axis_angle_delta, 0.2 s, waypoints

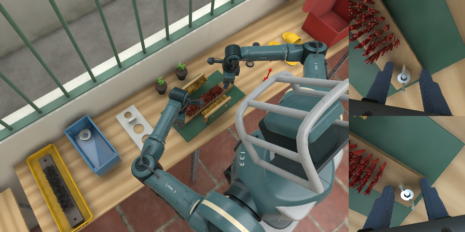R 402 -337 40, 1 0 -100, 58 -81 0, 38. L 443 -54 41, -1 -1 -100, -58 81 0, 38. Base. Camera 94 335 1166, 31 -31 -90, -77 -64 -4

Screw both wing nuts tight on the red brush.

right position: 1.3 0.1 0.2; rotation: -0.03 -0.02 1.00 0.1
left position: -1.3 -0.3 0.2; rotation: 0.24 0.31 0.92 0.1
base: 0.0 0.0 0.0
